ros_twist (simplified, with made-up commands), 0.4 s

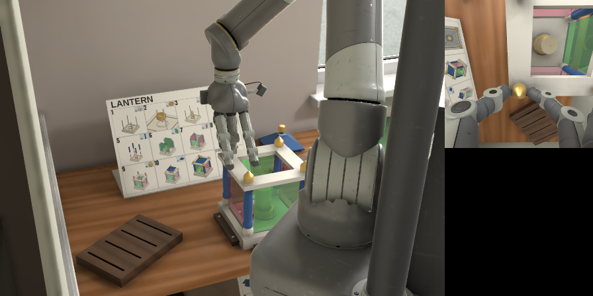R 447 -269 203, 0 0 -100, -73 68 0, 27, tips 0 -26 176, 30 125 157, 0 24 178, -30 125 157. Base. Camera -166 780 793, 46 -77 -44, -86 -51 -1

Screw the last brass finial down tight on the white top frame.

twist: {linear: {x: -0.007, y: 0.001, z: -0.003}, angular: {x: 0.00, y: 0.00, z: -0.72}}
gripper: {position: 0.006}
thumb: {thumb_x: 0.000, thumb_y: -0.001, thumb_z: -0.002}
index: {index_x: 0.000, index_y: 0.000, index_z: 0.000}
middle: {middle_x: 0.000, middle_y: -0.012, middle_z: 0.000}
ring: {ring_x: 0.000, ring_y: 0.000, ring_z: 0.000}
cmd_vel: {linear: {x: 0.000, y: 0.000}, angular: {z: 0.000}}
